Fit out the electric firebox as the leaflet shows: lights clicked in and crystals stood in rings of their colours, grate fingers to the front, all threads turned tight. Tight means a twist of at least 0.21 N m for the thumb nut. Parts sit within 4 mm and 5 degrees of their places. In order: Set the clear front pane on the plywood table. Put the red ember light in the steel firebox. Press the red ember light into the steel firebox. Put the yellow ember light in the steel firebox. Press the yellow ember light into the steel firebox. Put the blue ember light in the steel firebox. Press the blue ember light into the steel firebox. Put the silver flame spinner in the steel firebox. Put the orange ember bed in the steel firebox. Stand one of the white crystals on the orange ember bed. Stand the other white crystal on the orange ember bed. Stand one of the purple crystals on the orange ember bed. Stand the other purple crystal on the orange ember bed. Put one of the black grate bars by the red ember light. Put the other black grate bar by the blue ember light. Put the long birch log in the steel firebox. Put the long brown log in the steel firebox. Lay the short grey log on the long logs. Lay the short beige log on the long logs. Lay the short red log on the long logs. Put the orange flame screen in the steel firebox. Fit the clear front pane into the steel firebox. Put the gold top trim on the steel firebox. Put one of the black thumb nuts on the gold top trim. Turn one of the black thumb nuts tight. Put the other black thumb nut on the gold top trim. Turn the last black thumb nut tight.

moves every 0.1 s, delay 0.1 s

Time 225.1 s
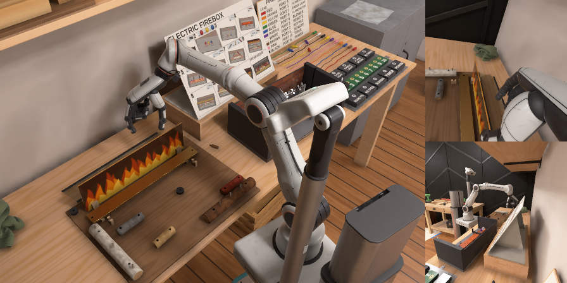C543 R439743527507596474402501479051t522517676i521616678m509562606r486557594l470556585e538683480

R480500491499482500500
R480500491499482500500
R482503492499484500500
R485509493499486500500
R487511494500487500500
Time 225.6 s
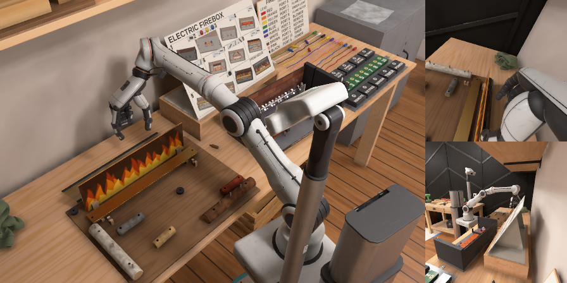C543 R428745523515596477414501448051t522517676i521616678m509562606r486557594l470556585e521700490

R490513495500490500500
R494516496499493500500
R496518496499495500500
R496519497499495500500
R496517497500495500500e485536508
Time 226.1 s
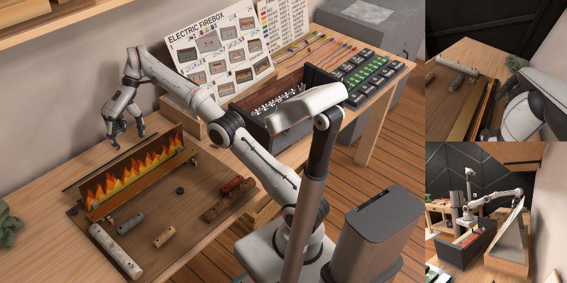C543 R423753521519596480424501435051t522517676i521616678m509562606r486557594l470556585e510717495

R497518498500496500500e485540508
R499518497500497500500e494509501
R500519498500498499500e503484495
R501516497500499500500e503481495
R500517499500499501500e502488497
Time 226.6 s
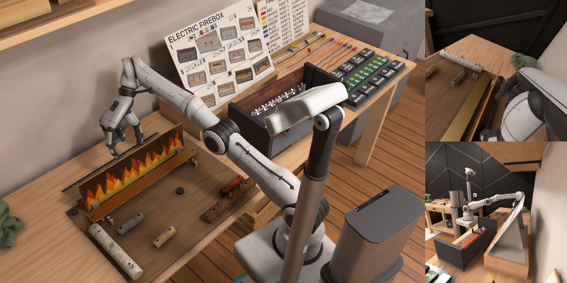C543 R421763521521596481428502430051t522517676i521616678m509562606r486557594l470556585e506726496

R500517500500499501500
R501520500
R501523500
R501515500
hold
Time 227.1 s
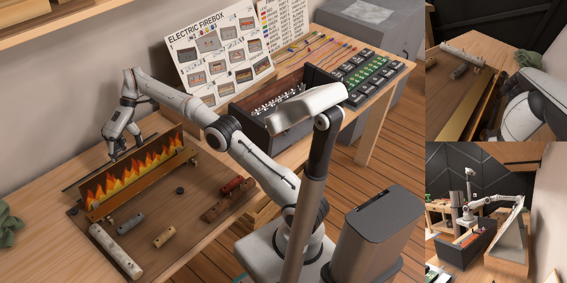C543 R421775520521596481429501429051t522517676i521616678m509562606r486557594l470556585e508721495

hold
hold
R502499499
hold
R502501499
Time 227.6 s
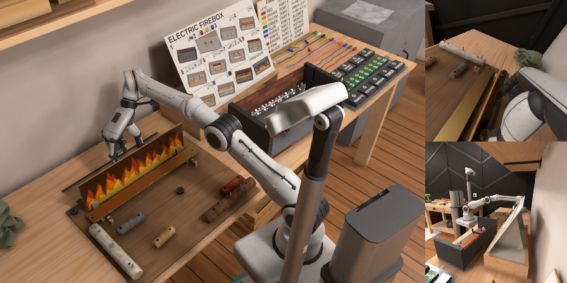C543 R421776520520596481429501429051t522517676i521616678m509562606r486557594l470556585e508720495

R503506498
R504509497
R504510496
R504510497
R503510498
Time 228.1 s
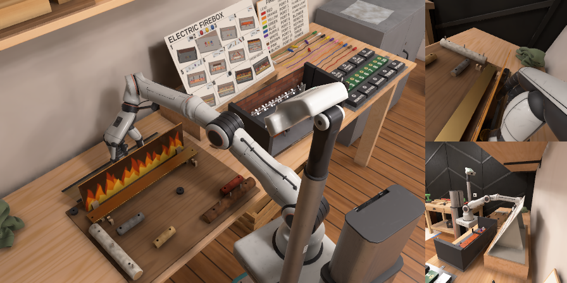C543 R422780519520596481429501429051t522517676i521616678m509562606r486557594l470556585e509717493

R503510499
R502509499
R501506501
R500504501
R499502502
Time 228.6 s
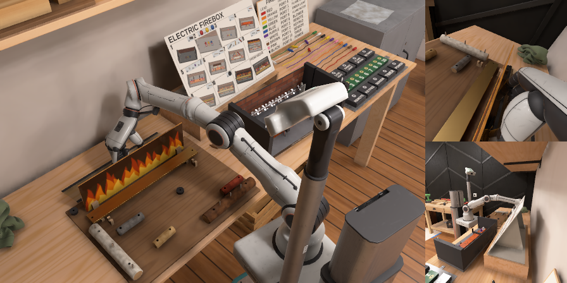C543 R422785519520596481429501429051t522517676i521616678m509562606r486557594l470556585e509716493

R498502503
R498501503
R498501503i501501501
R499501502
R500500501
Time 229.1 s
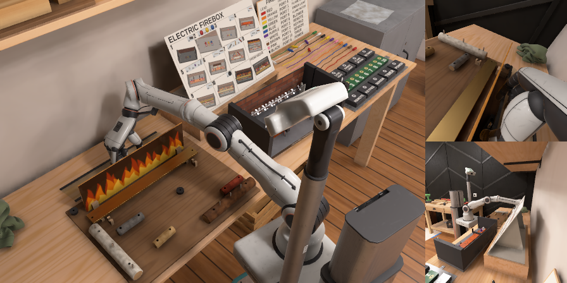C543 R421787521520596481429501429052t522517676i521617678m509562606r486557594l470556585e508721495

R502496500t499500500
R503491499i499499499
R506487501
R511484506500501500500
R517485512500502500500
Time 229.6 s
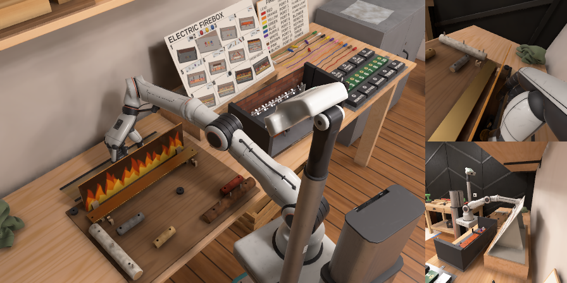C543 R422783521520596481429501430051t521517676i521616678m509562606r486557594l470556585e508720495

R521492517500504500500
R523497520500505500500
R523499520500505500500
R523499520500506500500
R522499519500506500500
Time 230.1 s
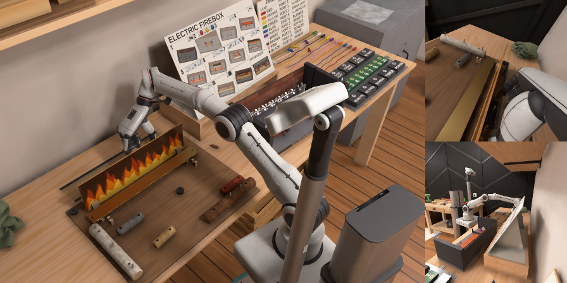C543 R433780531518596479423501436051t521517676i521616678m509562606r486557594l470556585e516712497

R518498515500504500500
R509498507
hold
R501500499
hold
